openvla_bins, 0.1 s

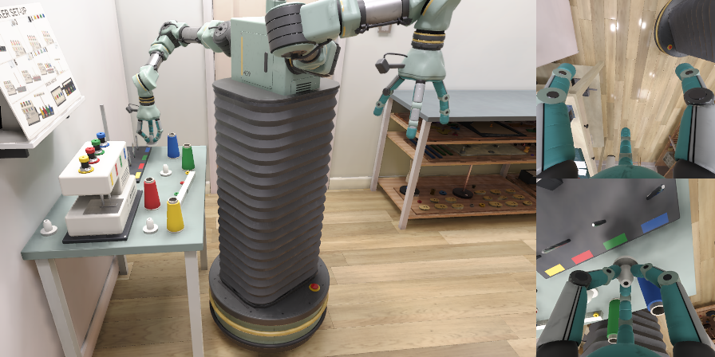R -490 -169 1596, -3 89 46, 73 -30 61, 16, tips 0 -16 146, 14 8 147, -14 7 146. L 310 -128 824, -3 89 46, -67 -36 65, 142, tips 0 82 147, 71 -41 147, -71 -41 147. Base. Camera 698, 3 -89 -46

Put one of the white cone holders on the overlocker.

118 119 132 127 141 134 2 128 128 128 128 128 128 128 128 128 128 128 128 128 128 128 255 128 128 128 128 128 128 128 128 128 128 128 128
